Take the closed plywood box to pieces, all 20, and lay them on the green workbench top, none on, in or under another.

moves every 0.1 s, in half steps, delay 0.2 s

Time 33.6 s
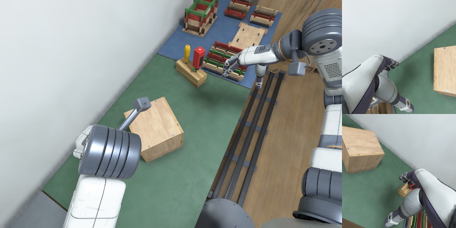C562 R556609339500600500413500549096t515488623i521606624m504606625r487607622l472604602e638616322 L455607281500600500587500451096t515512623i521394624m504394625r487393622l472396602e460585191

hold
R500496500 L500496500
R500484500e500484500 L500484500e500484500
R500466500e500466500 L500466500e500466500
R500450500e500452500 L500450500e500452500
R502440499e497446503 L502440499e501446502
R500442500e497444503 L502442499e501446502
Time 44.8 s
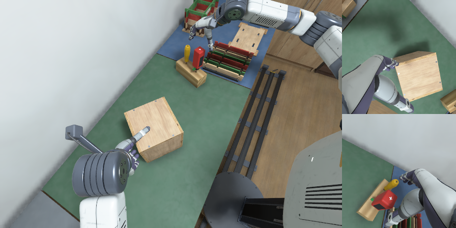C562 R531628411499600501427499568096t515488623i521606624m504606625r487607622l472604602e630596381 L470622288538553576551420530096t515512623i521394624m504394625r487393622l472396602e481603180

L486594444503490492500
L489578457
L491558471
L495530485500500500500
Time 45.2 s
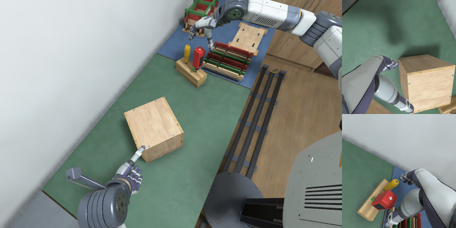C562 R531628411499600501427499568096t515488623i521606624m504606625r487607622l472604602e630596381 L466641276535546582540414532096t515512623i521394624m504394625r487393622l472396602e488609167

L498512494
hold
hold
Lt505497501i500497499m500499500
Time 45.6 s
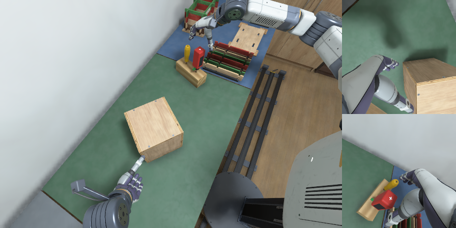C562 R531628411499600501427499568096t515488623i521606624m504606625r487607622l472604602e630596381 L466645274535546582540414531096t515512623i521394624m504394625r487393622l472396602e489610165

Lt534476501i501487494m500492499r500497499
Lt556446489i503478488m500478495r499488496l498496497
Lt551421468i505469477m500465486r497476488l494493495
Lt514414454i504476480m500469484r496473484l491487489
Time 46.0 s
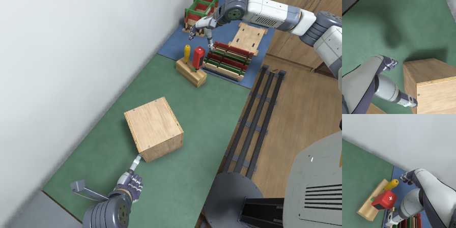C562 R531628411499600501427499568096t515488623i521606624m504606625r487607622l472604602e630596381 L466645274535546582540414532091t551489624i522382619m504383624r487388620l472395602e489610165

Lt485436462m500482487l491485486
Lt478466479m501490491r498490492l494489489
Lt487489495i501496495m501493493r499492492
Lt493497500m500495495r499494493l498496496
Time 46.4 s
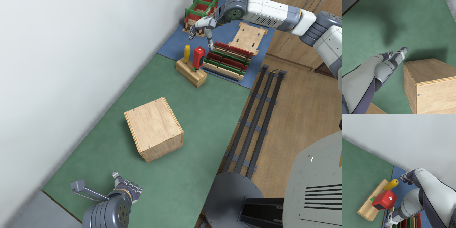C562 R531628411499600501427499568096t515488623i521606624m504606625r487607622l472604602e630596381 L466644274535546582540414532028t560398575i526361603m504350605r483360603l462382591e489610165

R500510500t500511501i500489501m500488500r500488500l500491504 Lt496499500l498495494
R502528499500502500500 Lt497499499l499496495
R502552499500504500500t500513501i500487500m500488500r500489500l500493503
R503572500500506500500t500512500i500489500m500488500r500488500l501492503 Li500496496
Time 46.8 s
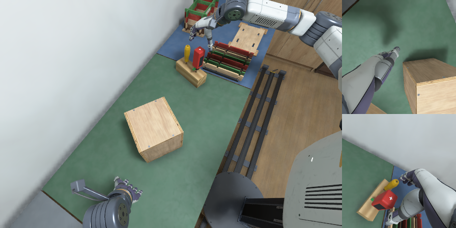C562 R531631411499600501427499569082t515498624i521595625m504595625r488596622l472596606e630597381 L466644274535546582540414532028t555397575i526361602m504347602r482355597l461379588e489610165

R501584502t500512500i500489500m500488500r500488500l501489503 Lt500499500
R501586502t500511500i500495500m500497500r500494500l500493502
R500574500t500503500i500497500m500496500r500497500l500496501 Li501497496
R500558500t500510499i500494499m500496499
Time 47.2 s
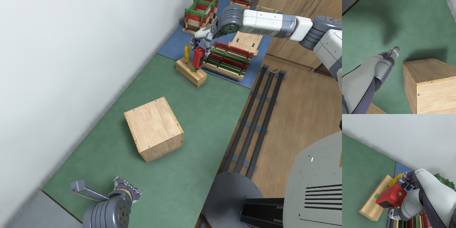C562 R531646411499600500429499570058t515512625i521584625m504585625r488584622l473586609e631600380 L466644274535546582540414532029t556396574i526358599m504347602r482355597l461380589e489610165

R500536500t501523496i500486499m500491499 Lt501500500
Rt500498500i500501500m500499500l500499500
Rt500490501m500502501 Lt499500500i500497496
Rt500486501i500506500 Lt497499500i500497497
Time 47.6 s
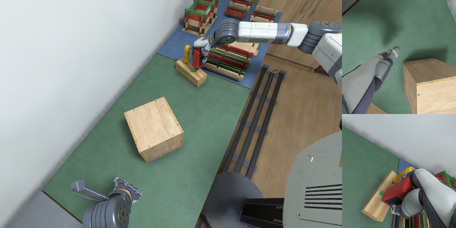C562 R531653411499600501429499570041t515522623i521578625m504579625r488583622l473585609e631603379 L466644274535546582540414532029t557396574i527358599m504347602r482355597l461380589e489610165

Rt500498500i500500501m500495500r500495500l500496500 Li500498497
Rt500501500i500499500m500495500 Lt499500500i500498497
Rt500501500i500499500m500495500r500495500l500496500 Lt501501500i500501500
Ri500501500m500495500r500495500l500496500 Li500501501
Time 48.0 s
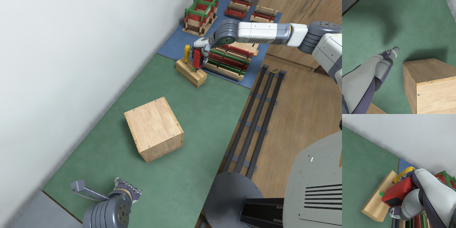C562 R531653411499600501429499570052t515513624i521581626m504577625r488579622l473581609e631603379 L466644274535546582540414532029t554396574i527356596m504347602r482355597l461380589e489610165

Rm500495500r500495500l500496500
Rm500495500r500495500l500496500 Lt501500500
Rt500509499i500495499m500498499l500497500
R500500500t501525496i500487498m500495498r500499500
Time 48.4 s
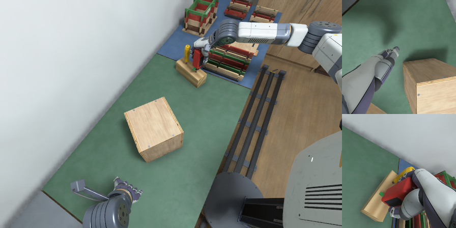C562 R531653411499600501429499570051t515512624i521582626m504573626r488574622l473577609e631603379 L466644274535546582540414532030t555396574i527357597m504347602r482355597l461380589e489610165

Rt503538489i499480496m500491496
Rt503535488i499482497m500488496
Rt503535487i500478495m501482495r500498500l500497500
Rt503535487i500477495m501481495r500495500l500494500
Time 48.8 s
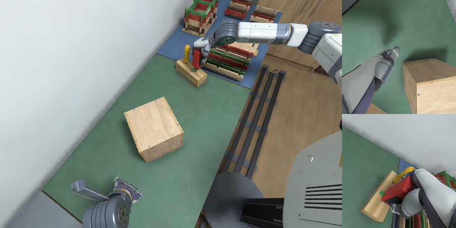C562 R531653411499600501429499570036t516524623i520576625m503574625r488572622l473575609e631603379 L466644274535546582540414532029t556396574i527357597m504347602r482355597l461380588e489610165

Rm501481494r500495500
Rt503537486
hold
R500498500
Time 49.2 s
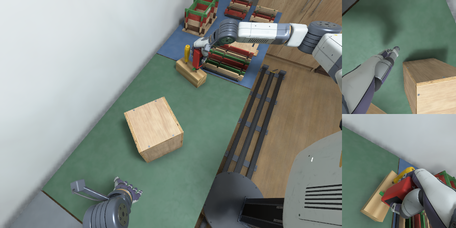C562 R531653411499600501429499570036t516522624i521574625m504572626r488567622l473569609e631603379 L466644274535546582540414532029t556396574i527357597m504347602r482355597l461380588e489610165

R500476500
R500450500
R498412501
R496392493
R480398470e478482508
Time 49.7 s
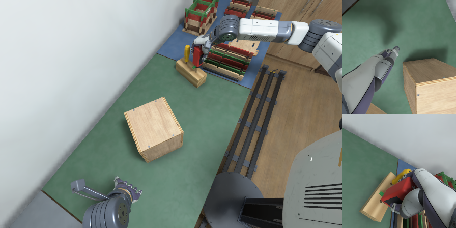C562 R531643411499600501429499570036t516522624i521574625m504572626r488567622l473569609e631601380 L466645274535546582540414532029t556396574i527357597m504347602r482355597l461380588e489610165

R458422442e457494508
R439448420500498500500
R433452413500496500500
R434450411500488500500
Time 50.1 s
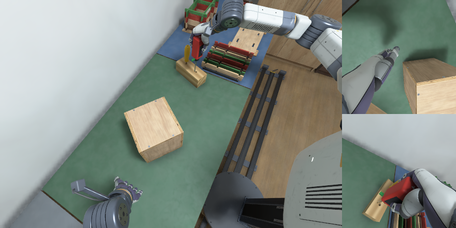C562 R525629402499600501429499570036t516522624i521574625m504572626r488567622l473569609e624599381 L466644274534546582540414532029t556396574i527357597m504347602r482355597l461380588e489609165

R440442417500478500500
R449436428500466500500
R456434440500460500500
R463434448499458498500
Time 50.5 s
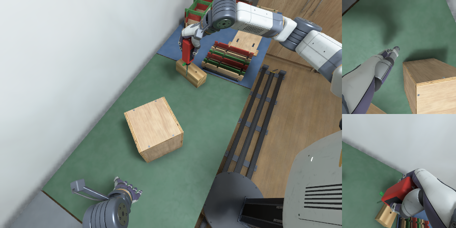C562 R513619387499600501421499561036t516522624i521574625m504572626r488567622l473569609e611600381 L466645274535546582540414532029t556396574i527357597m504347602r482355597l461380588e489610165

R464436452499458498500
R464436452500458500500
R461436449500458500500
R458438442500460500500
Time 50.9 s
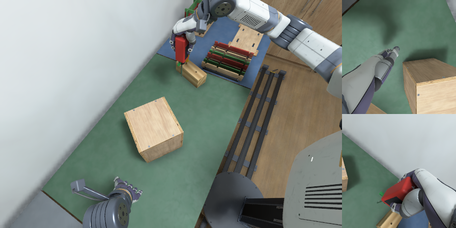C562 R506608377500600500407500536036t516522624i521574625m504572626r488567622l473569609e601597381 L466645274535546582540414532029t556396574i527357597m504347602r482355597l461380588e489610165

R451444431500462500500
R440458417500472500500e422478480
R432472408500482500500e417478474
R428486401
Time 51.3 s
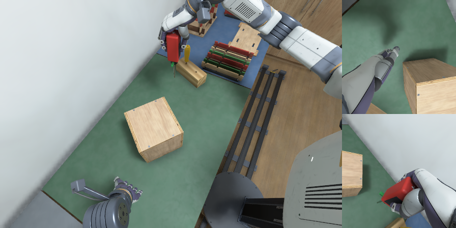C562 R497597365500600501401500513036t516522624i521574625m504572626r488567622l473569609e588593378 L466645274535546582540414532029t556396574i527357597m504347602r482355597l461380588e489610165

R428494401
R436508410
R447522427
R468534454
